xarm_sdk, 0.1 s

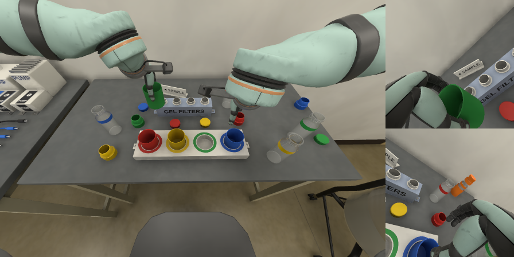R 428 -122 163, 0 1 -100, 89 -46 -1, 51, tips 13 7 104, 17 71 106, 3 71 105. L 517 130 176, 0 1 -100, -99 -15 0, 53, tips 13 -6 105, 17 -72 105, 3 -71 105. Base. Head 0 43. Camera 173 0 442, 59 0 -81, 0 -100 0
right.set_servo_cartesian([427.5, -122.0, 162.9, -179.7, -0.5, 62.7])
right.set_gripper_position(536)
right.move_thumb(12.7, 7.5, 104.3)
right.move_index(17.4, 70.6, 105.5)
right.move_middle(3.2, 71.1, 105.3)
left.set_servo_cartesian([516.9, 129.6, 176.0, -179.8, 0.3, -81.6])
left.set_gripper_position(555)
left.move_thumb(12.6, -6.4, 104.6)
left.move_index(17.4, -71.8, 105.2)
left.move_middle(3.0, -71.3, 105.3)
base.move(0.0, 0.0, 0.0)
head.move(0.0, 43.0)

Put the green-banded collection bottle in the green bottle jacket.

right.set_servo_cartesian([431.6, -176.0, 162.5, -179.9, 0.0, 57.2])
right.set_gripper_position(541)
right.move_thumb(12.8, 7.1, 104.5)
right.move_index(17.4, 70.8, 105.5)
right.move_middle(3.2, 70.9, 105.4)
left.set_servo_cartesian([493.3, 90.2, 175.8, -179.9, 0.0, -86.1])
left.set_gripper_position(397)
left.move_thumb(13.7, -26.5, 102.6)
left.move_index(17.3, -58.5, 104.3)
left.move_middle(3.3, -65.2, 104.5)
base.move(-0.2, 0.1, 0.0)
